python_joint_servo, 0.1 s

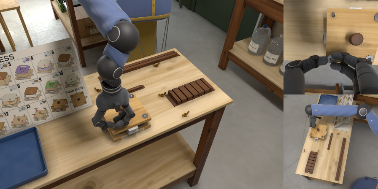R joints 110 17 -132 53 -73 35 19, 1023 -294 941, 0 -3 -100, -25 97 -3, 6, tips 0 -18 159, 15 10 161, -15 10 161. Torso joints 603. Base. Camera 1572 -300 1626, -70 14 -70, 20 98 0
arm.servo_j([1.917, 0.299, -2.306, 0.918, -1.279, 0.606, 0.329])
arm.gripper.move(0.006)
arm.move_thumb(0.000, -0.018, 0.159)
arm.move_index(0.015, 0.010, 0.161)
arm.move_middle(-0.015, 0.010, 0.161)
torso.move(0.603)
base.move(0.000, 0.000, 0.000)

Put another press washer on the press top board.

arm.servo_j([1.910, 0.297, -2.306, 0.903, -1.279, 0.620, 0.319])
arm.gripper.move(0.000)
arm.move_thumb(0.000, -0.013, 0.157)
arm.move_index(0.015, 0.007, 0.159)
arm.move_middle(-0.015, 0.006, 0.159)
